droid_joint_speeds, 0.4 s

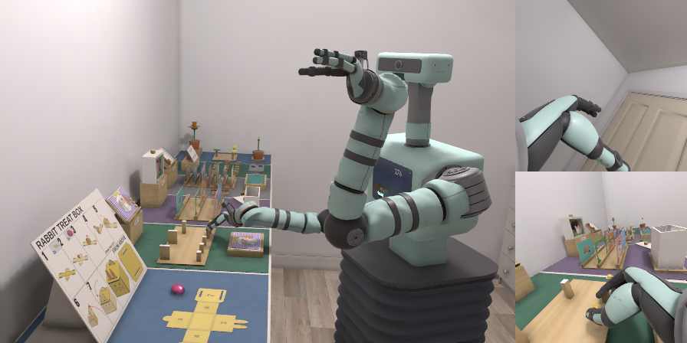R joints 7 22 12 95 -9 -78 151, 474 -543 46, 77 -27 -58, -34 -94 -1, 12, tips 13 22 104, 13 56 106, 6 37 62. L joints 78 14 22 122 10 -104 100, 490 316 676, 98 -17 9, -13 -94 -33, 81, tips 13 10 103, 18 -89 104, 3 -89 105. Torso joints 293. Base. Camera 838 1103 709, -30 -92 -26, -95 30 4

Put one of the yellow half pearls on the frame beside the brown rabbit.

[-0.01, -0.01, -0.02, -0.06, -0.05, 0.06, 0.03, 0.85, 0.000, 0.000, 0.000, 0.000, 0.000, 0.000, 0.000, 0.000, 0.000, 0.00, 0.00, 0.00, 0.00, 0.00, 0.00, 0.00, 0.00, 0.000, 0.000, 0.000, 0.000, 0.000, 0.000, 0.000, 0.000, 0.000, 0.000, 0.000, 0.000, 0.000]
